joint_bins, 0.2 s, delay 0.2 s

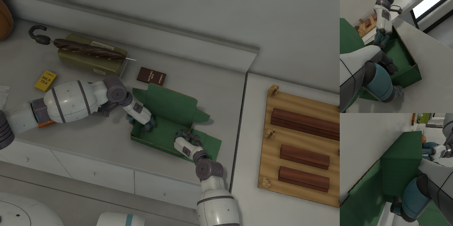R joints -10 41 2 108 79 -26 -114, 566 -396 36, 84 -19 -50, 22 98 0, 0, tips 25 44 134, 29 62 133, 8 56 78. L joints 62 15 -76 81 81 -62 -48, 578 -173 35, 0 3 -100, 23 97 3, 24, tips 22 -39 152, 30 -82 154, 6 -84 153. Torso joints 561. Base. Camera 32 -229 1342, 43 -5 -90, 7 -99 9

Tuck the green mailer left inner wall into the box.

128 128 128 128 128 128 128 1 128 128 128 128 128 128 128 128 128 129 128 127 129 125 128 132 18 128 128 128 128 128 128 128 128 128 128 128 128 128
